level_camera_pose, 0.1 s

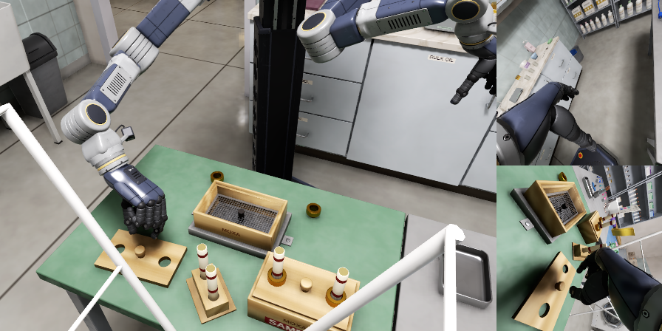R -206 600 480, -10 91 -40, 97 -1 -26, 18, tips 15 24 124, 16 70 125, 6 43 74, -10 40 66, -21 39 60. L 501 427 716, -2 100 -4, -94 -3 -34, 96, tips 15 12 123, 21 -106 124, 4 -106 125, -13 -107 122, -28 -104 102. Base. Camera 682, 0 66 75, 100 -1 0
R448650370490591460597499474018t500500500i500500500m500500500r500500500l500500500 L625607429498600496406497466096t500500500i500500500m500500500r500500500l500500500 B500500500

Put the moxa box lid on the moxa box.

R445654369493591459598500482018l501500500
